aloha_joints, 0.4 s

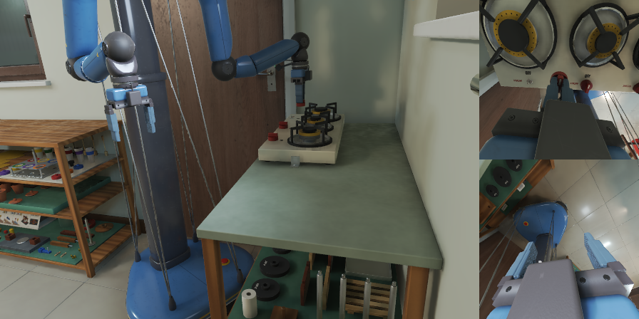R joints 2 -36 141 0 -105 -2, 215 -220 175, 0 0 -100, 0 -100 0, 94. L joints 65 -3 113 0 -110 -44, 222 512 151, 0 -1 -100, 35 -94 1, 10. Torso joints 784. Base. Camera 1084 -612 384, -71 63 -32, 68 73 -7
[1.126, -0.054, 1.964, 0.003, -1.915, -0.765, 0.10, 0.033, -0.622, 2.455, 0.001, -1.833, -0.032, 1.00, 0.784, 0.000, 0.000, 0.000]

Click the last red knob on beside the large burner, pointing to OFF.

[1.323, 0.037, 1.815, -0.002, -1.858, -0.854, 0.00, 0.033, -0.622, 2.455, 0.000, -1.834, -0.033, 1.00, 0.784, 0.000, 0.000, 0.000]
